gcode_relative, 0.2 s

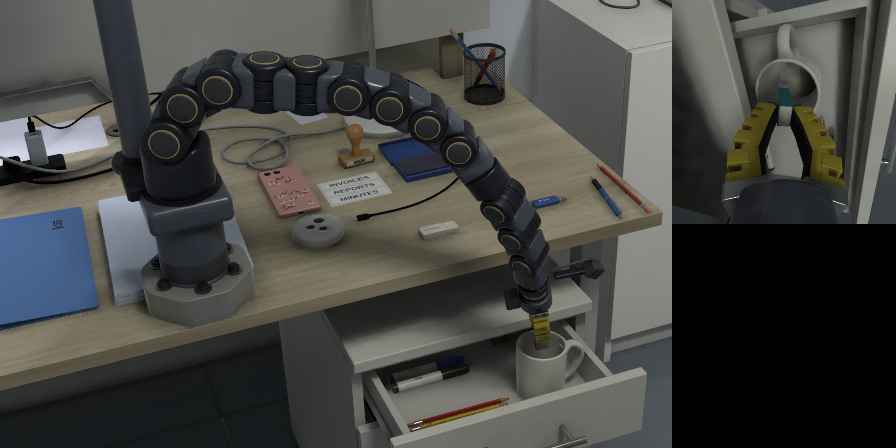R 497 -134 144, 24 23 -94, -22 -93 -28, 10. Camera -156 -1345 1170, 23 82 -52, 95 -31 -7

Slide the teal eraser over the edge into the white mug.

G91 G1 X5.5 Y5.6 Z-22.4 A0.0 B0.0 C0.0 S9.4
